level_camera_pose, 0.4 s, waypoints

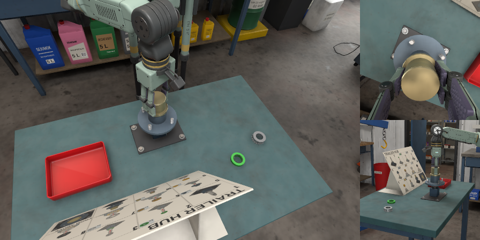R -34 476 402, 0 100 0, -67 0 -74, 49. Base. Camera 642, 6 81 58, 100 -7 0
R492619351500600500433500426049 B500500500

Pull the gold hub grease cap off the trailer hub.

R493606349500600500433500426038
